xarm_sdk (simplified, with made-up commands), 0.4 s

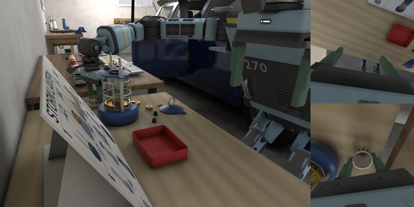R 620 -403 39, -1 0 -100, 33 -94 0, 55. L 476 242 238, 0 0 -100, 0 -100 0, 110. Base. Camera 810 469 349, -44 -82 -36, -88 48 0
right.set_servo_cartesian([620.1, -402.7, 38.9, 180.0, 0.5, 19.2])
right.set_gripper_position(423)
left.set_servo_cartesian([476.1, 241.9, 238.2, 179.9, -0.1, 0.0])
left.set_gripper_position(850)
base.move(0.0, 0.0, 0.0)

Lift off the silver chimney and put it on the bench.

right.set_servo_cartesian([619.7, -403.0, 22.4, 179.8, 0.3, 19.0])
right.set_gripper_position(346)
left.set_servo_cartesian([476.0, 241.6, 238.2, 179.9, -0.1, 0.0])
